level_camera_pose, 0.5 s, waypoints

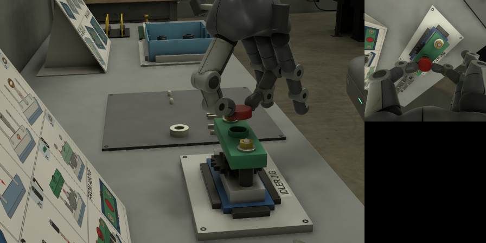R 76 241 683, -6 100 -5, 76 8 65, 28, tips 0 -28 158, 30 95 176, 0 24 160, -30 103 173. Camera 1231, -1 35 94, 100 2 0
R519560421494600495576508565028t500500500i500500500m500500500r500500500

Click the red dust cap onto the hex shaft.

R519564421494600495575507566013t500505498m500494497
